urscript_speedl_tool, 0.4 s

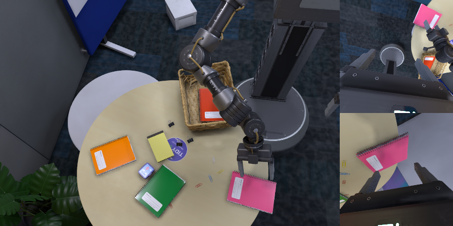R 253 1037 288, 15 78 -61, 92 -33 -20, 94. L 472 745 377, 0 100 0, -98 0 18, 110. Camera 1879, -6 88 47, 100 6 0

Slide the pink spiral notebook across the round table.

speedl(in_tool([-0.018, -0.020, 0.086, 0.17, 0.24, -0.93]), a=5) # right
rq_move(37) # right
speedl(in_tool([0.000, 0.000, 0.000, 0.00, 0.00, 0.00]), a=5) # left
rq_move(0) # left
